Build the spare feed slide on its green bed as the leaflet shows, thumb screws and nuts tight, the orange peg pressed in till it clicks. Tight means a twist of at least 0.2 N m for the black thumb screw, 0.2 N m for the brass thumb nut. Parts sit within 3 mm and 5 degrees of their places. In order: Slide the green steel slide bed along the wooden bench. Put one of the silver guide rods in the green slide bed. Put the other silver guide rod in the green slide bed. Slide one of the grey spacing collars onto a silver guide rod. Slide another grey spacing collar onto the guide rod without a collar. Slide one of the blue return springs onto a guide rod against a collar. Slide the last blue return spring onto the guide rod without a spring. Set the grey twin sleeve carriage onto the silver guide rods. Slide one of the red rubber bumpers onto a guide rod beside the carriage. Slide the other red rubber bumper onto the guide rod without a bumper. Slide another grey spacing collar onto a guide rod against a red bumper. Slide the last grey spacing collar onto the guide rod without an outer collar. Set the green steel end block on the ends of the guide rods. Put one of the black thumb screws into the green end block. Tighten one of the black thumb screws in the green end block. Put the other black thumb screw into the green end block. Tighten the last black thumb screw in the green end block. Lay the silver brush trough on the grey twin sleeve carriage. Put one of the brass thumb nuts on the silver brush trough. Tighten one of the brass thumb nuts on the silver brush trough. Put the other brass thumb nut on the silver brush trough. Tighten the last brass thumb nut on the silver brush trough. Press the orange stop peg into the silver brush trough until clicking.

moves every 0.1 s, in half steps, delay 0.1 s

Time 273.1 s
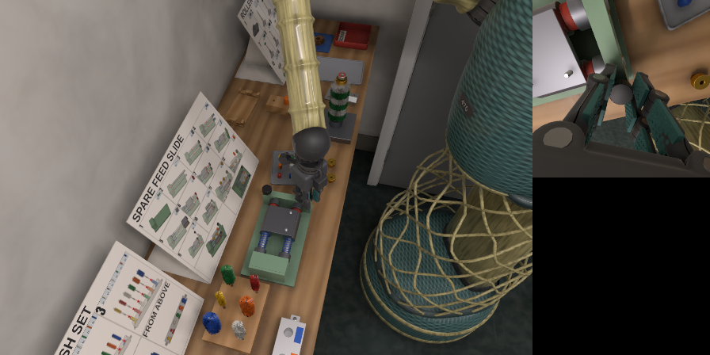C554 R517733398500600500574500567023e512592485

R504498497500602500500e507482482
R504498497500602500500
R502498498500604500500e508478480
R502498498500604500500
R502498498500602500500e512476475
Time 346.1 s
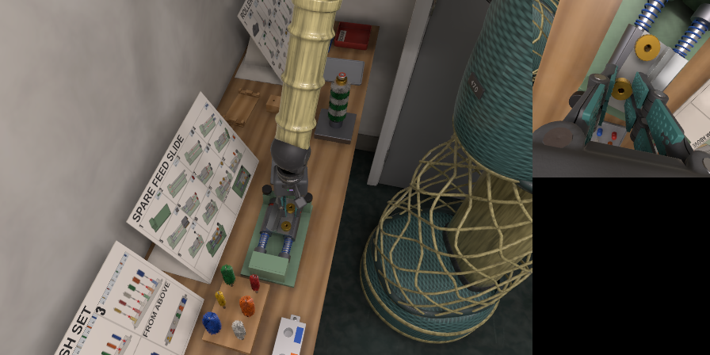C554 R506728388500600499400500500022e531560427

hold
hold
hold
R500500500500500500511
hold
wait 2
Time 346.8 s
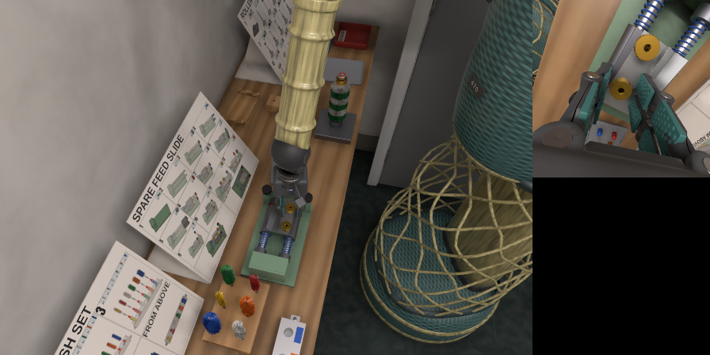C554 R506728388500600499400500500033e531560427

R502500500500496500500
R502500498500464500500
R500498498500422500500
R498500500500402500500e469514551
R500500502500398500500e464518560
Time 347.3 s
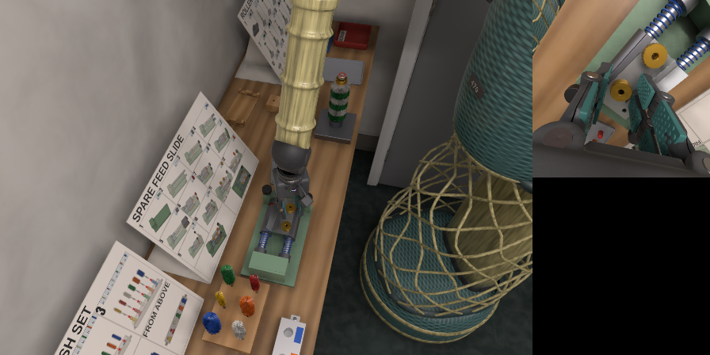C554 R506728387500600499402500480033e529561431

R502500502502398500500e465522562
R502500498500398500500
R502502498500398500500e465530562
R500500500500398500500
R500500500500398500500e468534559
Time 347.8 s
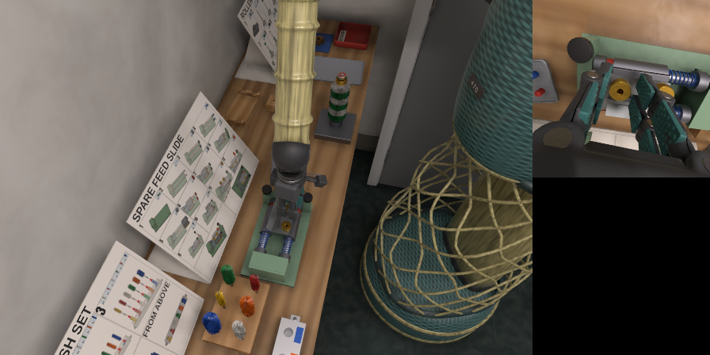C554 R506728387500600499472499404033e520567448

R500500500500398500500
R502502500500398500500e477534549
R502500498500398500500
R502500500500398500500e482532542
R502500500500398500500
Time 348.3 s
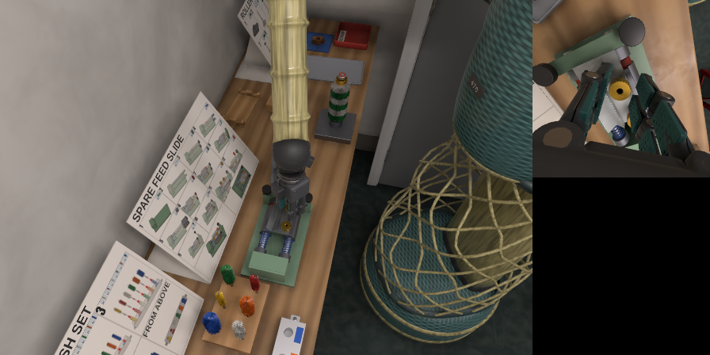C554 R506728387500600499565500424033e513576462

R502502500500398500500e484532536
R500500500500398500500
R500500500500398500500e489526529
R500500498500398500500
R502500500500396500500e492524522
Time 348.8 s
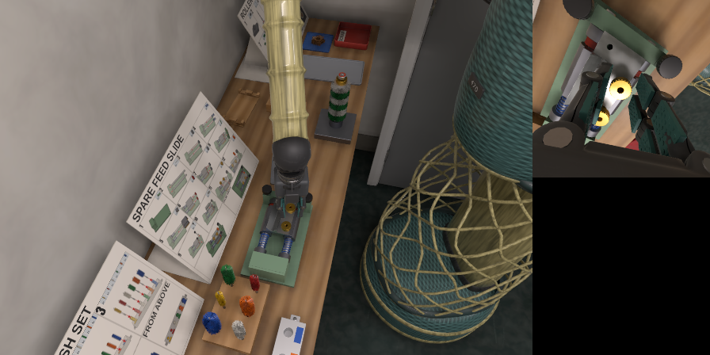C554 R506728388500600499599500512033e509584472

R502500500500396500500
R500500500500398500500e494522520
R500500500500398500500e494524520
R500500500500398500500
R500500498500398500500e495516515
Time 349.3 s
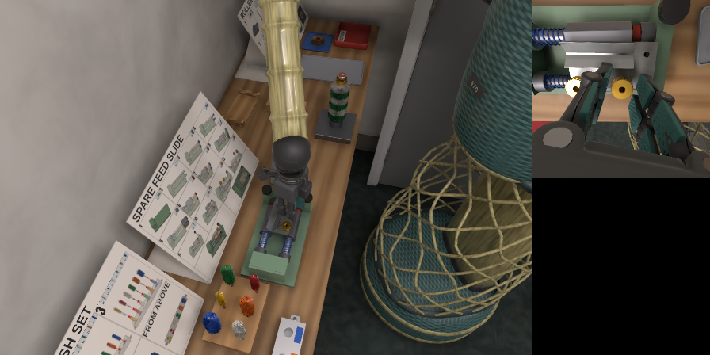C554 R506728388500600499552501585033e507590477

R502500498500400500500
R502500500500402500500e496516513
R500500500500432500500
R500500500500472500500
hold
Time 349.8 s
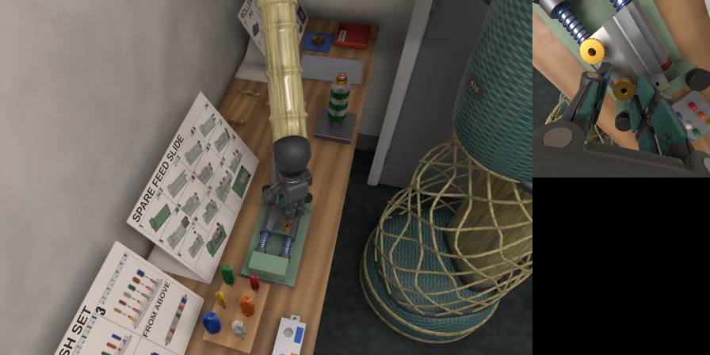C554 R506728387500600499459501591033e506594481

R500500500500500500480
R500500500
hold
hold
R502500500500502500500
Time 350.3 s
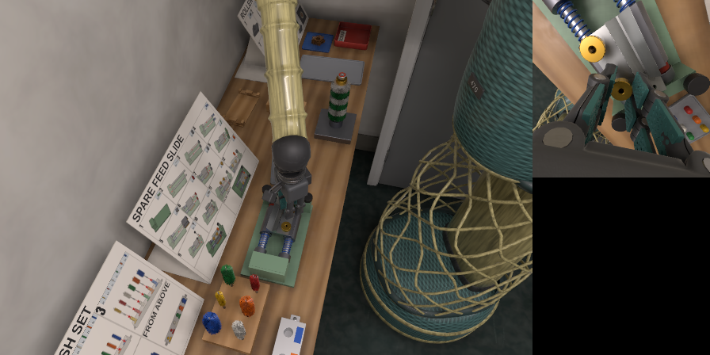C554 R506728388500600499457501590022e506594481

R502500500500530500500
R502500500500570500500e501492496
R502500500500594500500
R502498500500602500500e504486487
R502498500500602500500
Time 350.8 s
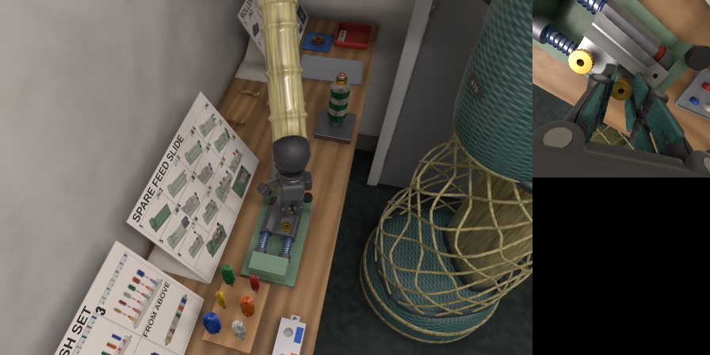C554 R506728388500600499501501600022e506592479

R502498500500602500500e505484485
R502498500500604500500
R502498500500604500500e505482485
R502498500500602500500
R500498500500602500500e508478478
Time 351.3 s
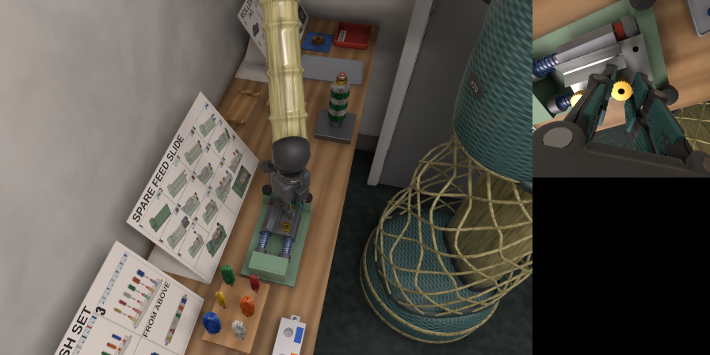C554 R506728387500600499584501554022e508587475

R500498500500602500500e508478480
R500498500500602500500
R500498500502604500500e512472469
R500498500502604500500e512474469
R500498500500602500500e514470467
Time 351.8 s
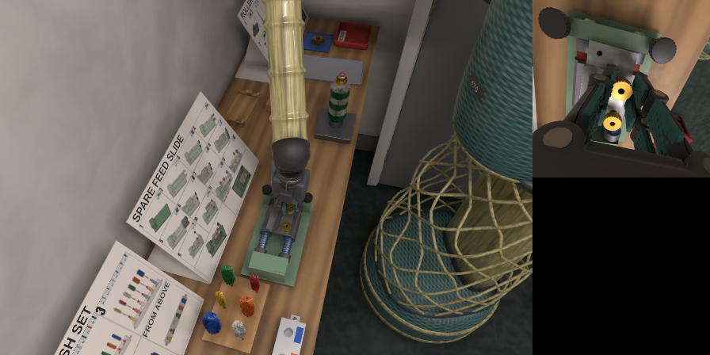C554 R506728387500600499595500469022e510581467

R500498500500602500500e517468462
R500496500502604500500e520468457
R500496500500604500500e522466455
R500496500500602500500e525466450
R500496500500602500500e528466446
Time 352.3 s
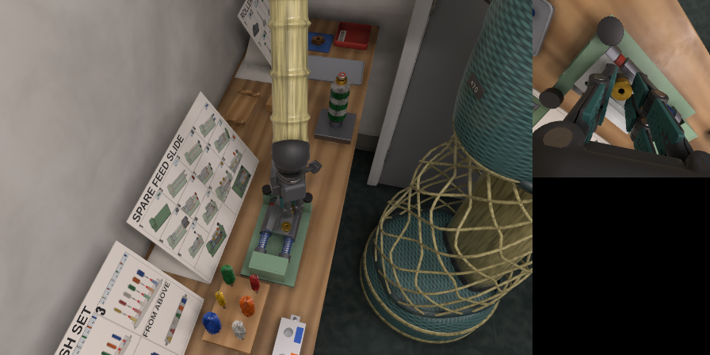C554 R506729387500600499516499401022e515572456

R500496500500602502500e532466443
R500496500500602502500
R500496500500602500500
R500494500500604500500e536474440
R500494500502602502500
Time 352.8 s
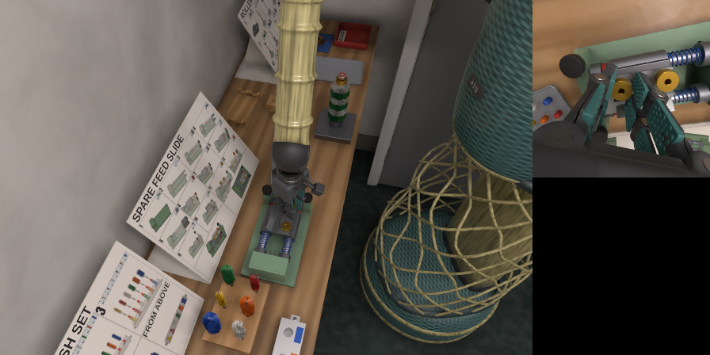C554 R506729387500600499426499433022e524564440

R498494500502602500500e534480445
R498494500500574500500
R500494500500532502500
hold
R500494500
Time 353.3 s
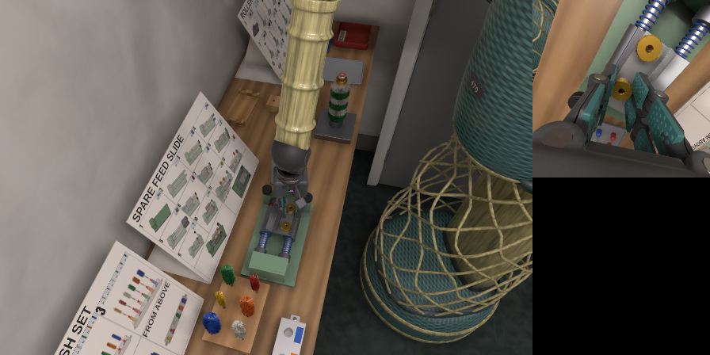C554 R506729387500600499400500500022e531560428

R500494500500500500511
hold
hold
hold
R502502500500498500500
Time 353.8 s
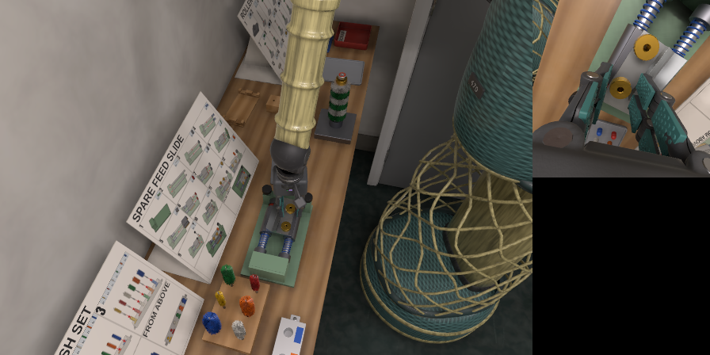C554 R506728387500600499400500500033e531560428

R500502500500472500500e489506518
R500500500500430500500
R500500502500404500500e467516553
R502500500500398500500e463520560
R502502500500398500500
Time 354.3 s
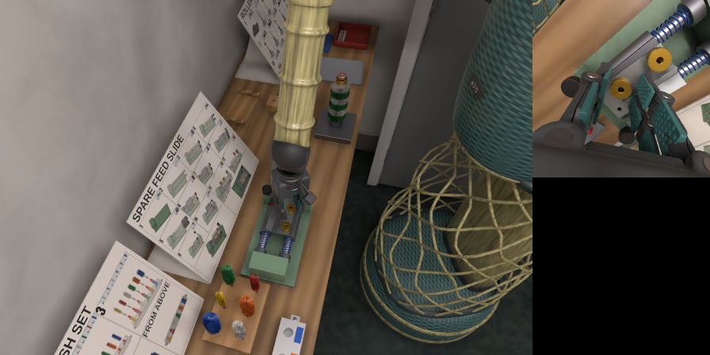C554 R506728388500600499410500456033e527562436

R500500500500398500500e465528562
R502500500500398500500e466532566
R500500500500398500500
R500502500500398500500e470536557
R502500498500398500500
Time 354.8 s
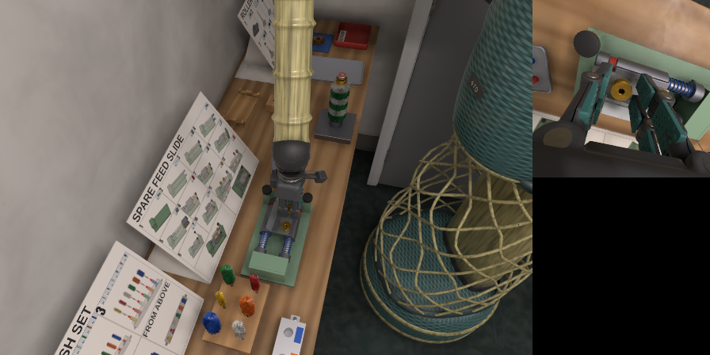C554 R506728388500600499488499401033e517569452

R502500500500398500500e476536547
R502502500502398500500
R500500500500398500500e483534540
R500500500500398500500
R500500500500398500500e486530533
